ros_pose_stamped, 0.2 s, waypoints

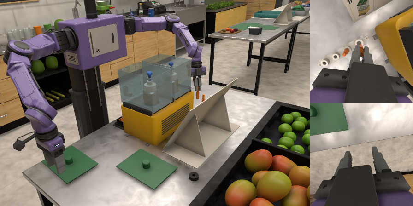R 519 -594 146, 1 0 -100, 100 0 1, 54. L 567 278 136, 24 -19 -95, -64 -77 0, 10. Base. Camera 1238 -884 718, -58 68 -45, 77 64 -4
right_pose: {position: {x: 0.5190, y: -0.5943, z: 0.1459}, orientation: {x: 0.706, y: 0.709, z: 0.002, w: 0.002}}
right_gripper: {position: 0.0537}
left_pose: {position: {x: 0.5666, y: 0.2777, z: 0.1355}, orientation: {x: 0.929, y: -0.335, z: 0.145, w: 0.052}}
left_gripper: {position: 0.0104}
base: {forward: 0.0000, left: 0.0000, turn_left: 0.000}

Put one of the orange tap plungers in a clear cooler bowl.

right_pose: {position: {x: 0.5187, y: -0.5941, z: 0.1463}, orientation: {x: 0.706, y: 0.709, z: 0.006, w: 0.005}}
left_pose: {position: {x: 0.5040, y: 0.2580, z: 0.2863}, orientation: {x: 0.929, y: -0.339, z: 0.138, w: 0.050}}
left_gripper: {position: 0.0003}
base: {forward: -0.0007, left: 0.0000, turn_left: 0.000}
